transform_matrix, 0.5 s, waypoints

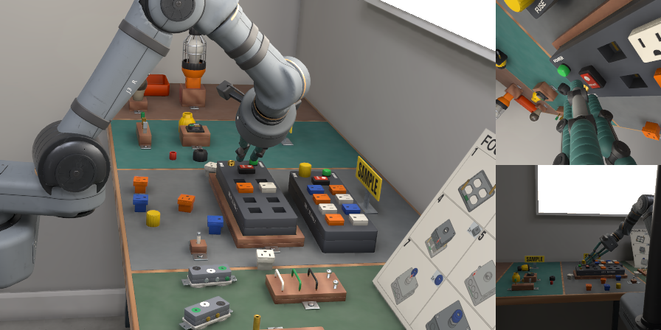R 552 241 915, 0 74 -67, 4 -67 -74, 17. Base. Camera 229 -1182 1425, 21 91 -34, 98 -20 7
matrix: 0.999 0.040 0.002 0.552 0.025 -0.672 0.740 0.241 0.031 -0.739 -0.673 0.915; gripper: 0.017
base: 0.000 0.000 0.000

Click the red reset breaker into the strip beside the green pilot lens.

matrix: 0.998 0.067 0.001 0.552 0.060 -0.901 0.429 0.241 0.030 -0.428 -0.903 0.918; gripper: 0.008
base: 0.000 -0.001 0.000
